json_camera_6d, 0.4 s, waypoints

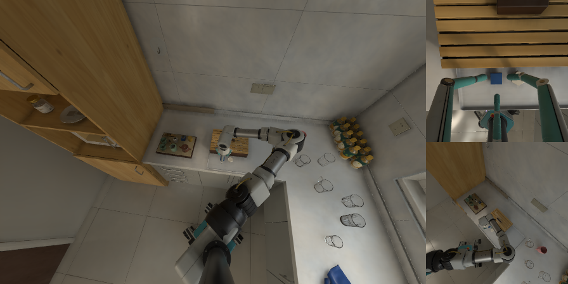R 77 118 1119, 3 42 91, 78 56 -28, 55, tips 0 -34 199, 29 17 200, -29 17 200. Base. Head -46 59. Camera 1076, 0 -51 -86
{"arm": {"position": [0.077, 0.118, 1.119], "rotation": [0.628, -0.712, 0.313, 0.777, 0.561, -0.284], "gripper": 0.055, "thumb": [0.000, -0.034, 0.199], "index": [0.029, 0.017, 0.200], "middle": [-0.029, 0.017, 0.200]}, "base": [0.000, 0.000, 0.000], "head": [-0.799, 1.026]}

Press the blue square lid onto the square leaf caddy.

{"arm": {"position": [0.076, 0.126, 1.132], "rotation": [0.622, -0.715, 0.319, 0.783, 0.555, -0.282], "gripper": 0.043, "thumb": [0.000, -0.028, 0.198], "index": [0.021, 0.012, 0.198], "middle": [-0.020, 0.012, 0.198]}, "base": [0.000, 0.000, 0.000], "head": [-0.798, 1.026]}
